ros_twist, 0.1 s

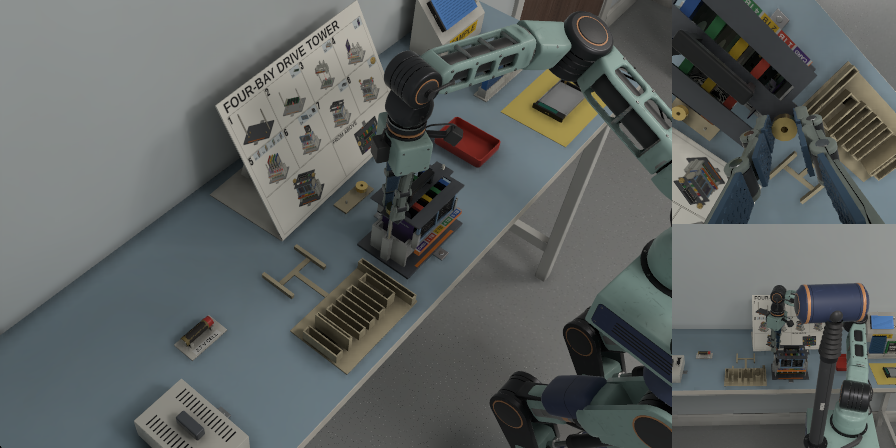R 443 318 160, 0 0 -100, -91 41 0, 23. Base. Camera -147 1064 1212, 45 -46 -76, -68 -73 4

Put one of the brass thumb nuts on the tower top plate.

twist: {linear: {x: 0.003, y: 0.001, z: -0.023}, angular: {x: 0.00, y: 0.00, z: 0.00}}
gripper: {position: 0.000}
cmd_vel: {linear: {x: 0.000, y: 0.000}, angular: {z: 0.00}}
